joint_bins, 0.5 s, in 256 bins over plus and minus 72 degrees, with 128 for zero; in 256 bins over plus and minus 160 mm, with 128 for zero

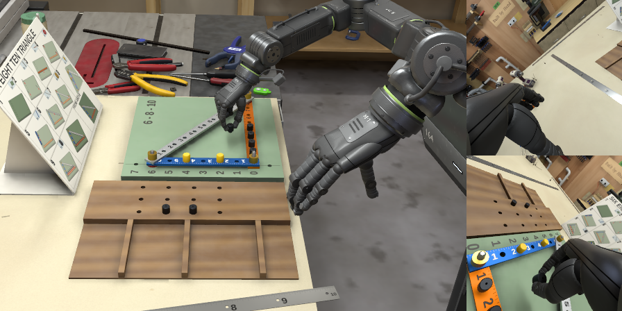R joints 106 87 -118 112 84 -41 4, 470 -373 93, 0 1 -100, 93 37 0, 5, tips 13 27 104, 13 51 105, 6 37 53, -8 34 48, -18 34 43. L joints 163 63 -133 107 102 -76 36, 471 319 393, 0 0 -100, -100 0 0, 81, tips 13 10 103, 18 -89 104, 3 -90 105, -11 -90 102, -24 -88 86. Torso joints 772. Base. Camera 710 879 829, -16 -82 -54, -98 17 3

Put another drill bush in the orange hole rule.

136 149 123 113 155 117 75 0 128 128 128 128 128 128 128 128 127 128 129 127 128 129 127 128 128 128 128 128 128 128 255 128 128 128 128 128 128 128 128 128 128 128 128 128 128 128 129 128 128 128
